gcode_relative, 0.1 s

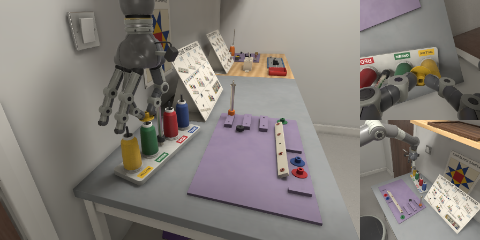R 772 71 194, 1 5 -100, 37 93 5, 10, tips 0 -16 175, 30 96 176, 0 16 177, -30 99 175. Base. Camera 511 503 404, 33 -83 -44, -94 -35 -4

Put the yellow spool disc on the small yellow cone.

G91 G1 X15.7 Y3.9 Z5.9 A-0.1 B0.1 C-0.8 S0.0
